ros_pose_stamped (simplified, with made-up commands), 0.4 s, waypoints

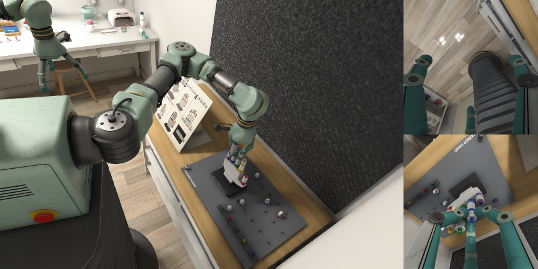R 128 -604 202, 1 -2 -100, 66 -75 3, 13, tips 0 -13 145, 14 8 145, -13 8 146. L 482 -14 337, 0 0 -100, 0 -100 0, 142, tips 0 82 147, 71 -41 147, -71 -41 147. Base. Camera -326 -276 820, 65 -26 -71, -27 -96 11
right_pose: {position: {x: 0.1284, y: -0.6044, z: 0.2022}, orientation: {x: 0.935, y: 0.355, z: 0.002, w: 0.013}}
right_gripper: {position: 0.0133}
right_thumb: {thumb_x: 0.0000, thumb_y: -0.0128, thumb_z: 0.1449}
right_index: {index_x: 0.0137, index_y: 0.0080, index_z: 0.1454}
right_middle: {middle_x: -0.0132, middle_y: 0.0076, middle_z: 0.1457}
left_pose: {position: {x: 0.4819, y: -0.0136, z: 0.3366}, orientation: {x: -1.000, y: 0.000, z: 0.001, w: 0.001}}
left_gripper: {position: 0.1421}
left_thumb: {thumb_x: 0.0000, thumb_y: 0.0820, thumb_z: 0.1466}
left_index: {index_x: 0.0711, index_y: -0.0410, index_z: 0.1465}
left_middle: {middle_x: -0.0711, middle_y: -0.0410, middle_z: 0.1465}
base: {forward: 0.0000, left: 0.0000, turn_left: 0.000}

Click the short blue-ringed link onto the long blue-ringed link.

right_pose: {position: {x: 0.1298, y: -0.6032, z: 0.2254}, orientation: {x: 0.935, y: 0.355, z: 0.002, w: 0.013}}
right_gripper: {position: 0.0397}
right_thumb: {thumb_x: 0.0000, thumb_y: -0.0281, thumb_z: 0.1459}
right_index: {index_x: 0.0254, index_y: 0.0142, index_z: 0.1464}
right_middle: {middle_x: -0.0260, middle_y: 0.0154, middle_z: 0.1458}
left_pose: {position: {x: 0.4819, y: -0.0134, z: 0.3365}, orientation: {x: -1.000, y: 0.000, z: 0.000, w: 0.000}}
